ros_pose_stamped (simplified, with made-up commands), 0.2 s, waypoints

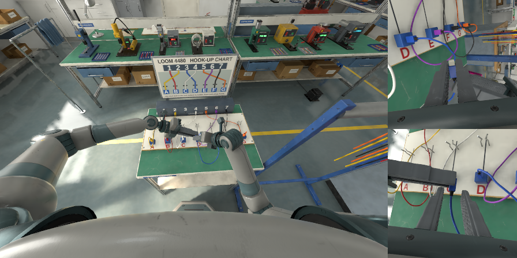R 504 -23 968, 46 47 -75, 7 -86 -50, 32. L 536 -7 965, 6 -87 -50, 4 -50 87, 13. Base. Head 0 54. Camera 128 1 1595, 58 0 -82, 0 -100 0
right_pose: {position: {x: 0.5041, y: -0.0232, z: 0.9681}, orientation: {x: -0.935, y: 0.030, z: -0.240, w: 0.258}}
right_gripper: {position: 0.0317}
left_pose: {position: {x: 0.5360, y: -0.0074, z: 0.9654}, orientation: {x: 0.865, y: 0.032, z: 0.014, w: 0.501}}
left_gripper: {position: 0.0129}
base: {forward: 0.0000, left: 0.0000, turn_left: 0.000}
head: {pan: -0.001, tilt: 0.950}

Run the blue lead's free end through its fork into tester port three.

right_pose: {position: {x: 0.5076, y: -0.0191, z: 0.9614}, orientation: {x: -0.935, y: 0.031, z: -0.241, w: 0.258}}
left_pose: {position: {x: 0.5358, y: -0.0074, z: 0.9656}, orientation: {x: 0.865, y: 0.032, z: 0.014, w: 0.501}}
left_gripper: {position: 0.0000}
base: {forward: -0.0001, left: 0.0000, turn_left: 0.000}
head: {pan: -0.002, tilt: 0.950}
